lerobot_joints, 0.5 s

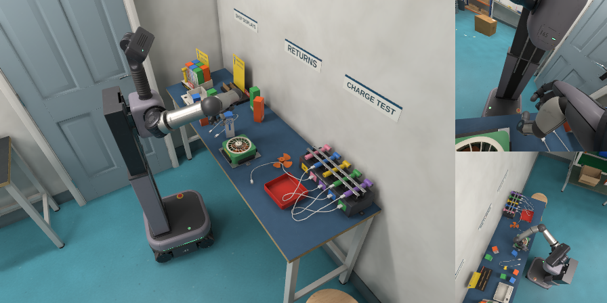R joints 115 25 53 92 149 90 83, 374 -68 186, -18 -31 -93, -87 50 0, 14, tips 14 21 90, 14 58 91, 6 36 63, -8 34 55. Torso joints 772. Base. Camera 85 -1389 1260, 18 71 -69, 94 -32 -9
{"j1.pos": 114.9, "j2.pos": 24.7, "j3.pos": 52.6, "j4.pos": 91.8, "j5.pos": 148.7, "j6.pos": 89.9, "j7.pos": 83.2, "grip.pos": 17, "thumb_x.pos": 13.9, "thumb_y.pos": 20.9, "thumb_z.pos": 90.1, "index_x.pos": 14.3, "index_y.pos": 57.9, "index_z.pos": 91.3, "middle_x.pos": 5.5, "middle_y.pos": 36.4, "middle_z.pos": 62.5, "ring_x.pos": -8.3, "ring_y.pos": 34.0, "ring_z.pos": 55.2, "t1.pos": 771.7, "forward.pos": 0.0, "left.pos": 0.0, "turn_left.pos": 0.0}

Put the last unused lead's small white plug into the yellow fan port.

{"j1.pos": 114.9, "j2.pos": 24.7, "j3.pos": 52.5, "j4.pos": 91.8, "j5.pos": 148.7, "j6.pos": 90.0, "j7.pos": 83.1, "grip.pos": 17, "thumb_x.pos": 13.8, "thumb_y.pos": 21.2, "thumb_z.pos": 90.0, "index_x.pos": 14.2, "index_y.pos": 58.0, "index_z.pos": 91.3, "middle_x.pos": 5.5, "middle_y.pos": 36.4, "middle_z.pos": 62.7, "ring_x.pos": -8.3, "ring_y.pos": 34.0, "ring_z.pos": 54.7, "t1.pos": 771.7, "forward.pos": -1.5, "left.pos": 139.7, "turn_left.pos": -5.4}
